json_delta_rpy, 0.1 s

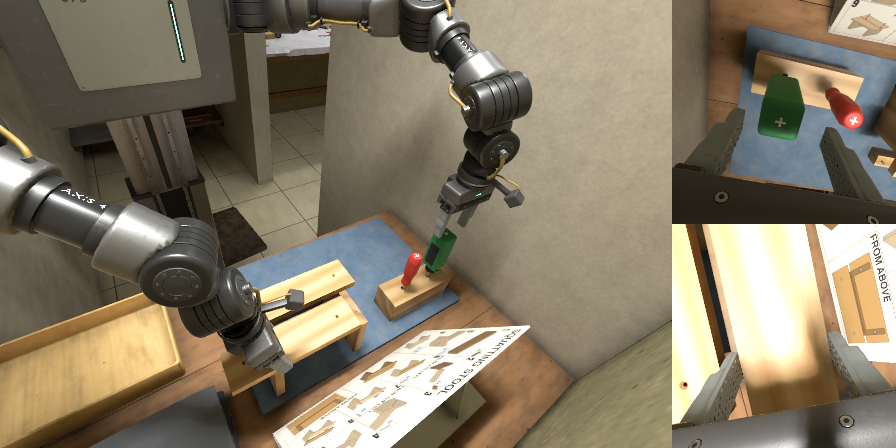R 598 21 164, 3 34 -94, 100 -8 1, 74. L 611 459 267, 0 0 -100, -10 -100 0, 68. Base. Camera 850 -86 723, -56 48 -68, 58 81 9

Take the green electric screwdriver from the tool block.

{"right": {"grip": 0.59}}
